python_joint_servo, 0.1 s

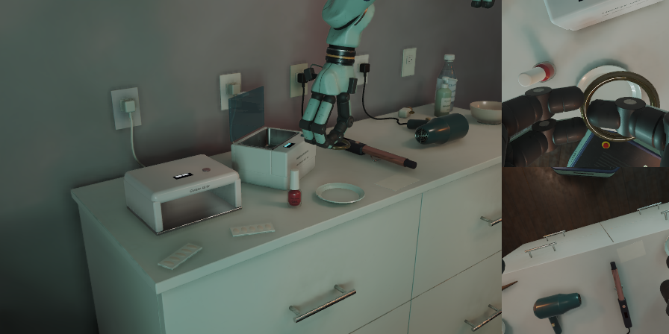R joints -35 32 4 73 -51 106 -82, 531 27 419, 0 0 -100, 0 100 0, 152, tips 0 -92 177, 15 90 178, -15 90 178. L joints 5 34 -10 95 -45 57 113, 605 410 124, 0 14 -99, 52 -84 -12, 1, tips 0 13 159, 15 -10 160, -15 -10 159. Torso joints 516. Camera -333 818 457, 91 -23 -35, -26 -97 -3
right.servo_j([-0.616, 0.557, 0.070, 1.282, -0.896, 1.857, -1.431])
right.gripper.move(0.152)
right.move_thumb(0.000, -0.092, 0.177)
right.move_index(0.015, 0.090, 0.178)
right.move_middle(-0.015, 0.090, 0.178)
left.servo_j([0.079, 0.597, -0.171, 1.655, -0.788, 1.001, 1.975])
left.gripper.move(0.001)
left.move_thumb(0.000, 0.013, 0.159)
left.move_index(0.015, -0.010, 0.160)
left.move_middle(-0.015, -0.010, 0.159)
torso.move(0.516)

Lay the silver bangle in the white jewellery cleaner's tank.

right.servo_j([-0.616, 0.558, 0.070, 1.281, -0.896, 1.857, -1.432])
left.servo_j([0.062, 0.600, -0.190, 1.567, -0.791, 1.037, 1.991])
left.gripper.move(0.000)
left.move_thumb(0.000, 0.002, 0.151)
left.move_index(0.015, -0.001, 0.154)
left.move_middle(-0.015, -0.002, 0.155)
